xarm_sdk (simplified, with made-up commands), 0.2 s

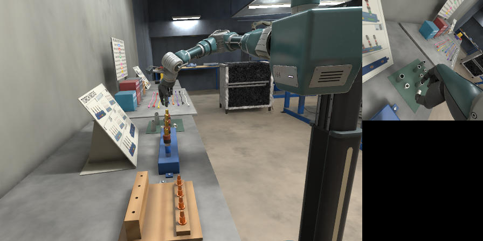R 479 -413 951, 0 1 -100, 31 -95 -1, 20, tips 15 22 124, 15 72 126, 7 44 74, -10 40 66, -22 39 60. Base. Camera 471 667 1180, -6 -96 -29, -100 8 -5
arm.set_servo_cartesian([478.5, -413.3, 951.0, -179.3, -0.5, 18.0])
arm.set_gripper_position(180)
arm.move_thumb(14.6, 22.3, 124.2)
arm.move_index(15.3, 71.8, 125.6)
arm.move_middle(6.6, 43.6, 74.2)
arm.move_ring(-10.1, 40.3, 65.8)
arm.move_little(-21.6, 39.1, 59.7)
base.move(0.0, 0.0, 0.0)

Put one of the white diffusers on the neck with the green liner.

arm.set_servo_cartesian([479.2, -469.7, 929.2, -180.4, -0.7, 34.1])
arm.move_thumb(14.7, 22.1, 124.2)
arm.move_index(15.3, 71.0, 125.5)
arm.move_middle(6.6, 43.6, 74.4)
arm.move_ring(-10.2, 40.2, 65.8)
arm.move_little(-21.1, 39.3, 59.2)
base.move(0.1, 0.0, 0.0)
